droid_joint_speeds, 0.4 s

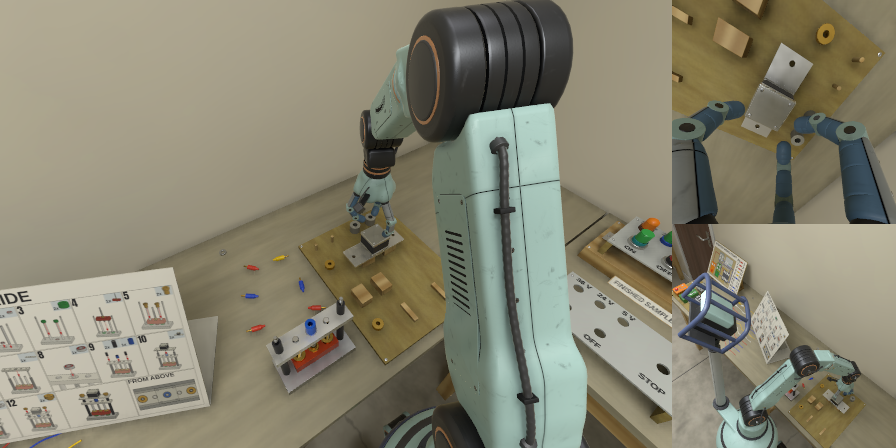R joints 24 27 100 4 46 -27, 446 -205 114, -1 0 -100, 100 0 -1, 50, tips 0 -56 144, 19 11 141, -19 11 142. Torso joints 278. Base. Camera 38 167 696, 56 -37 -74, -55 -84 0

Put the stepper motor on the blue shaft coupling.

[0.00, 0.00, 0.00, 0.00, 0.00, 0.00, 0.54, 0.000, -0.022, 0.006, 0.012, 0.008, 0.009, -0.012, 0.008, 0.009, 0.000, 0.000, 0.000, 0.000]
